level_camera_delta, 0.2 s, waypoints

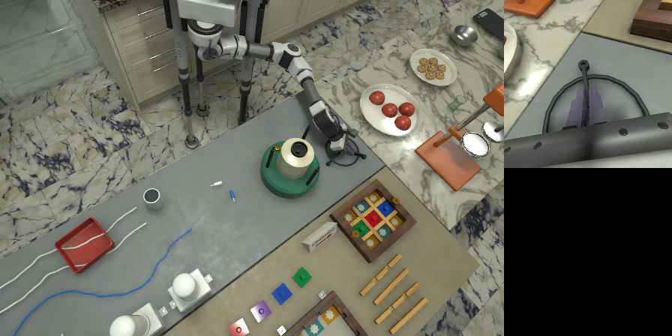R 529 1086 616, 72 66 -21, -28 0 -96, 6. Base. Camera 1104, 9 90 43, 100 -10 0

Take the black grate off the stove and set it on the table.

R500500500500500500528 B500500500
